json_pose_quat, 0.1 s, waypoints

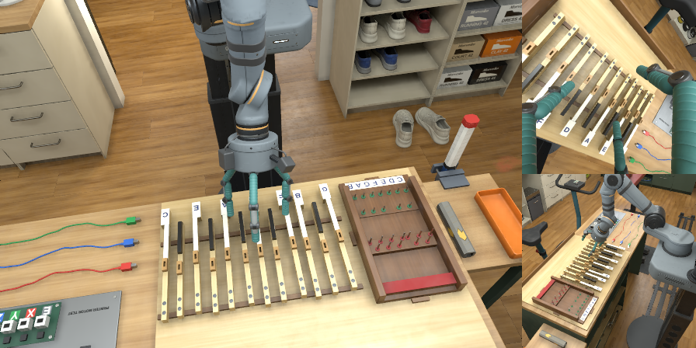R 583 -19 174, 46 -8 -88, 88 -11 47, 128. Camera 1039 -20 893, -64 3 -77, 13 99 -7
{"arm": {"position": [0.583, -0.019, 0.174], "rotation": [0.185, 0.730, 0.640, 0.152], "gripper": 0.128}}

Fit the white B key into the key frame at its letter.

{"arm": {"position": [0.581, 0.030, 0.164], "rotation": [0.198, 0.699, 0.661, 0.187]}}
